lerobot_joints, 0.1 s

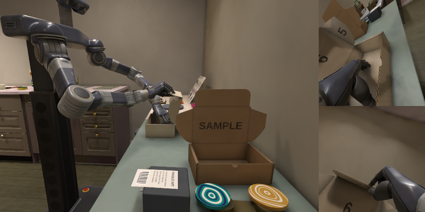R joints 36 52 -106 94 -64 -53 122, 583 5 225, 83 37 -41, 43 1 90, 0, tips 16 40 124, 17 53 125, 6 45 63, -10 43 56, -22 42 51. L joints 41 67 -110 83 75 -32 -10, 500 76 10, 1 -1 -100, -56 83 -1, 96, tips 15 19 118, 21 -111 120, 4 -116 119, -12 -116 116, -28 -113 96. Torso joints 604. Base. Camera 614 -932 357, -11 97 -21, 99 11 -1
{"right_j1.pos": 36.0, "right_j2.pos": 52.2, "right_j3.pos": -105.9, "right_j4.pos": 93.6, "right_j5.pos": -63.8, "right_j6.pos": -53.2, "right_j7.pos": 122.2, "right_grip.pos": 0, "right_thumb_x.pos": 15.7, "right_thumb_y.pos": 40.2, "right_thumb_z.pos": 124.2, "right_index_x.pos": 17.4, "right_index_y.pos": 53.0, "right_index_z.pos": 125.5, "right_middle_x.pos": 6.5, "right_middle_y.pos": 44.7, "right_middle_z.pos": 62.9, "right_ring_x.pos": -10.3, "right_ring_y.pos": 42.5, "right_ring_z.pos": 56.2, "right_little_x.pos": -21.8, "right_little_y.pos": 41.6, "right_little_z.pos": 51.0, "left_j1.pos": 41.2, "left_j2.pos": 67.1, "left_j3.pos": -109.5, "left_j4.pos": 83.1, "left_j5.pos": 74.6, "left_j6.pos": -32.0, "left_j7.pos": -10.5, "left_grip.pos": 100, "left_thumb_x.pos": 14.7, "left_thumb_y.pos": 19.4, "left_thumb_z.pos": 118.3, "left_index_x.pos": 21.0, "left_index_y.pos": -110.8, "left_index_z.pos": 120.2, "left_middle_x.pos": 3.5, "left_middle_y.pos": -116.1, "left_middle_z.pos": 118.7, "left_ring_x.pos": -12.0, "left_ring_y.pos": -116.1, "left_ring_z.pos": 116.2, "left_little_x.pos": -28.1, "left_little_y.pos": -113.2, "left_little_z.pos": 95.7, "t1.pos": 604.4, "forward.pos": 0.0, "left.pos": 0.0, "turn_left.pos": 0.0}

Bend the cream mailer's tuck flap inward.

{"right_j1.pos": 37.5, "right_j2.pos": 55.1, "right_j3.pos": -103.6, "right_j4.pos": 102.2, "right_j5.pos": -45.9, "right_j6.pos": -52.9, "right_j7.pos": 109.6, "right_grip.pos": 0, "right_thumb_x.pos": 18.5, "right_thumb_y.pos": 56.3, "right_thumb_z.pos": 118.2, "right_index_x.pos": 19.8, "right_index_y.pos": 34.9, "right_index_z.pos": 116.3, "right_middle_x.pos": 6.5, "right_middle_y.pos": 44.8, "right_middle_z.pos": 62.8, "right_ring_x.pos": -10.4, "right_ring_y.pos": 42.8, "right_ring_z.pos": 56.1, "right_little_x.pos": -21.4, "right_little_y.pos": 41.6, "right_little_z.pos": 50.9, "left_j1.pos": 41.1, "left_j2.pos": 66.1, "left_j3.pos": -110.1, "left_j4.pos": 81.8, "left_j5.pos": 75.3, "left_j6.pos": -31.4, "left_j7.pos": -12.2, "left_grip.pos": 100, "left_thumb_x.pos": 15.4, "left_thumb_y.pos": 11.7, "left_thumb_z.pos": 120.4, "left_index_x.pos": 21.0, "left_index_y.pos": -109.5, "left_index_z.pos": 121.1, "left_middle_x.pos": 3.5, "left_middle_y.pos": -112.9, "left_middle_z.pos": 120.9, "left_ring_x.pos": -12.1, "left_ring_y.pos": -116.0, "left_ring_z.pos": 116.3, "left_little_x.pos": -28.1, "left_little_y.pos": -113.3, "left_little_z.pos": 95.6, "t1.pos": 604.7, "forward.pos": 0.0, "left.pos": 0.0, "turn_left.pos": 0.0}
